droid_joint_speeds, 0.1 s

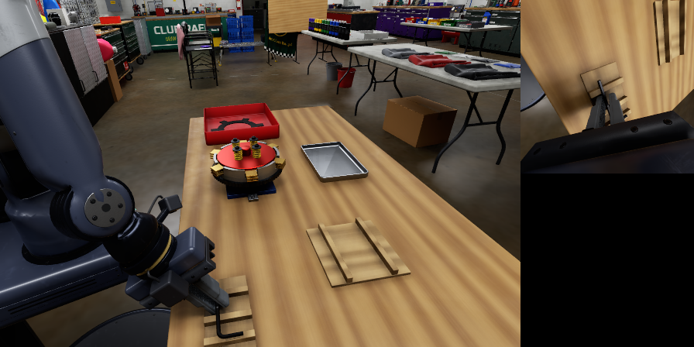R joints 70 29 128 83 24 139, 257 -277 844, 49 -16 -86, 82 -25 52, 11. Torso joints 467. Base. Camera 199 -563 1228, 38 77 -51, 89 -46 -4

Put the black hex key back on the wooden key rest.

[0.17, -0.34, 0.10, -0.60, 0.13, 0.50, 0.54, 0.001, 0.000, 0.000, 0.00]
